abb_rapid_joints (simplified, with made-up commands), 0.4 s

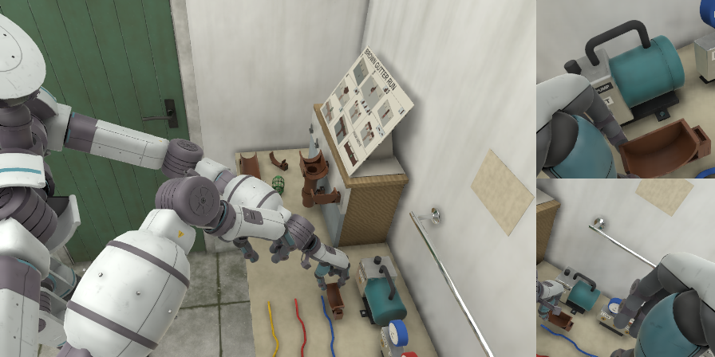R joints 116 100 -79 136 72 -81 56, 470 -464 497, 10 2 -99, 95 -31 9, 24, tips 21 36 153, 34 80 154, 9 80 154. L joints 77 -12 -84 52 36 -53 62, 756 -388 79, -5 -17 -99, -96 28 0, 14, tips 21 -32 153, 23 -79 155, 9 -54 82. Torso joints 537. Base. Camera 239 -914 1161, 35 66 -66, 89 -45 2
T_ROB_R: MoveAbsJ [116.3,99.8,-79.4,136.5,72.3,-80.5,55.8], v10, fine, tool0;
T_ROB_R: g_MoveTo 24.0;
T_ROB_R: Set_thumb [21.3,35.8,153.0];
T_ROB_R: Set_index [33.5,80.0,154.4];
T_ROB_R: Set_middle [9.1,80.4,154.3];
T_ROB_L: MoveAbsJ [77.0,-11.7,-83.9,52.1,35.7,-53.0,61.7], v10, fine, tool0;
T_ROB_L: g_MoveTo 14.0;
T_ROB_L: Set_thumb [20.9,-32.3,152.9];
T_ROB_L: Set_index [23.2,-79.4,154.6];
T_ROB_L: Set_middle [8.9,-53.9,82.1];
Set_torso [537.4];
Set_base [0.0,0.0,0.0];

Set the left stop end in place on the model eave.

T_ROB_R: MoveAbsJ [116.3,99.8,-79.3,136.5,72.3,-80.6,55.8], v10, fine, tool0;
T_ROB_R: Set_thumb [21.3,35.4,152.7];
T_ROB_R: Set_index [34.3,80.3,154.2];
T_ROB_R: Set_middle [8.6,79.7,155.1];
T_ROB_L: MoveAbsJ [77.2,-11.6,-83.8,52.4,35.9,-53.4,61.6], v10, fine, tool0;
T_ROB_L: g_MoveTo 0.5;
T_ROB_L: Set_thumb [23.1,-53.2,147.3];
T_ROB_L: Set_index [26.2,-58.5,147.7];
T_ROB_L: Set_middle [8.9,-54.9,78.7];
Set_base [0.0,0.1,0.0];
